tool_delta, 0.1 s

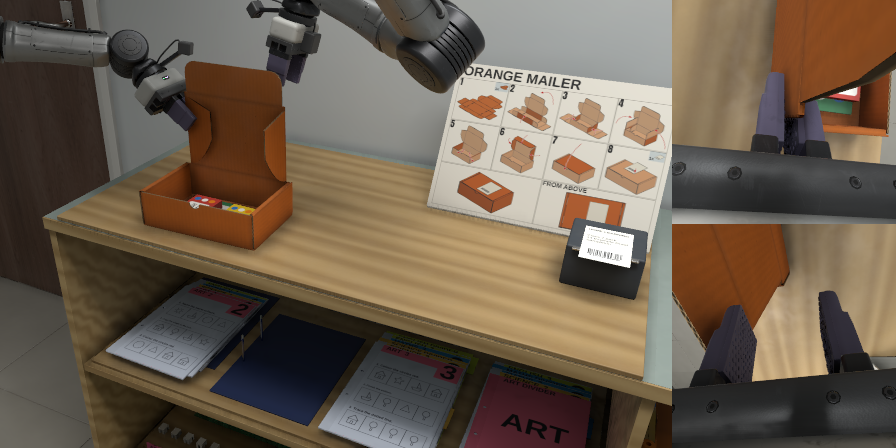R -91 331 1214, -25 97 -5, 41 15 90, 50. L -279 429 1238, 69 64 -32, -42 0 -91, 5. Base. Camera 1404, 1 47 88, 100 -2 0

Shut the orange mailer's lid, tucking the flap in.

R549492506504485501500 L499500500500500500495 B500500500
